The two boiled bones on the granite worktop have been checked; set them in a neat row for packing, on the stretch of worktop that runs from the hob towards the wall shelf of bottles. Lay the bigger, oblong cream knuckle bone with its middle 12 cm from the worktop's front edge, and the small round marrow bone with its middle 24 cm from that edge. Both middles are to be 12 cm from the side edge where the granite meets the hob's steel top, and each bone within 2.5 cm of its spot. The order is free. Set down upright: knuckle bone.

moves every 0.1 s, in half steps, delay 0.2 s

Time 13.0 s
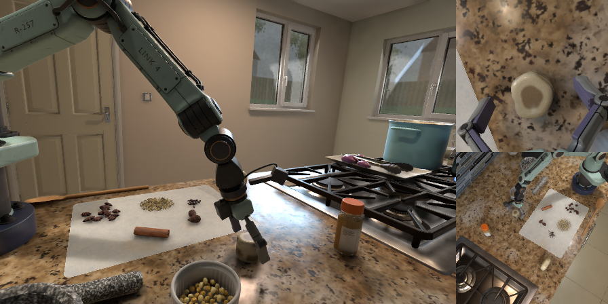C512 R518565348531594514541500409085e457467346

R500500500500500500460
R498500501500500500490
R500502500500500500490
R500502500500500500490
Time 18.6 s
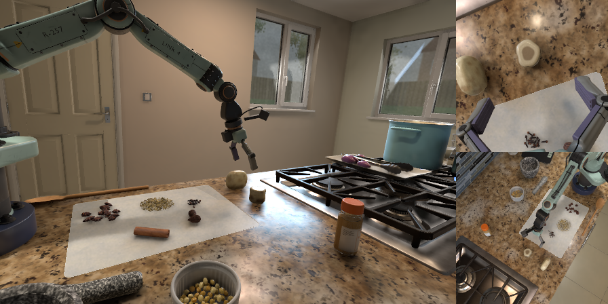C512 R518541406532594514541500409092e449461375

hold
hold
hold
hold
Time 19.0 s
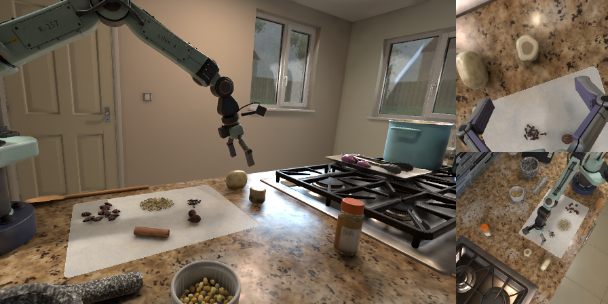C512 R517539406531594514541500409092e447458374

hold
hold
hold
hold
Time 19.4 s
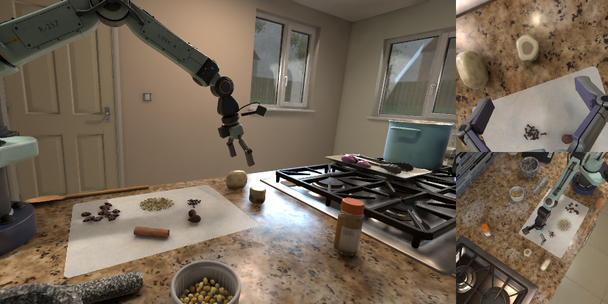C512 R517539406531594514541500409092e447458374

hold
hold
hold
hold
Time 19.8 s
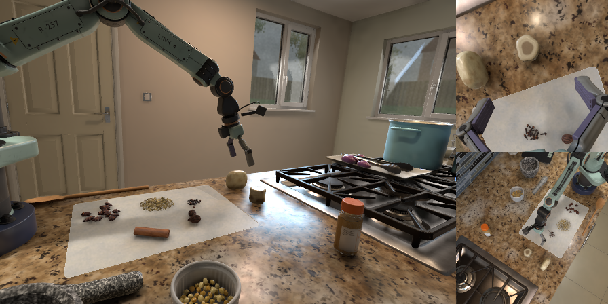C512 R517539406531594514541500409092e447458374

hold
hold
hold
hold
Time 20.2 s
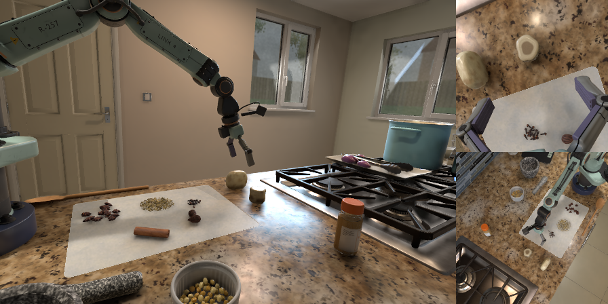C512 R517539406531594514541500409092e448458374

done
